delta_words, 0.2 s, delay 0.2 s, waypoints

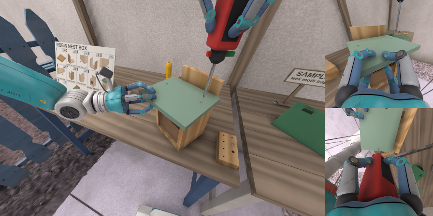R 106 19 222, -3 100 0, 100 3 5, 34, tips 0 -24 122, 22 0 122, 0 23 122, -26 0 122. L -30 197 264, 99 1 16, 12 -70 -70, 17, tips 0 18 122, 19 0 122, 0 -13 123, -13 0 122. Base. Head 12 42. Camera 1244, 0 67 74, 100 0 0

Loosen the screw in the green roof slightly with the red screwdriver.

R right 2 down 9 away 14 ccw 3 close 14t500539469i453500452m502452450r550500450 L near 1 tipaway 0 close 14t500465470i454499446m500544440r543499442 B500500500
